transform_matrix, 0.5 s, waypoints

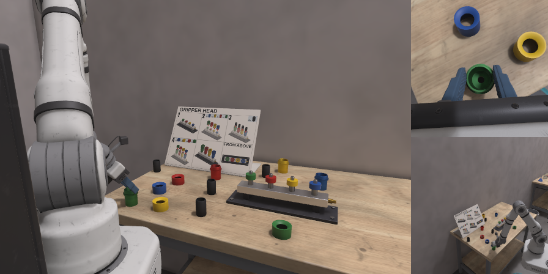R 480 64 60, 43 -40 -81, -69 -72 0, 41. Camera -354 -274 432, 97 10 -23, 10 -100 -2
matrix: 0.586 -0.689 0.426 0.480 -0.559 -0.725 -0.403 0.064 0.587 -0.002 -0.810 0.060; gripper: 0.041

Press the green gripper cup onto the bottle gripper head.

matrix: 0.573 -0.707 0.414 0.481 -0.572 -0.707 -0.416 0.038 0.587 0.001 -0.810 0.104; gripper: 0.031
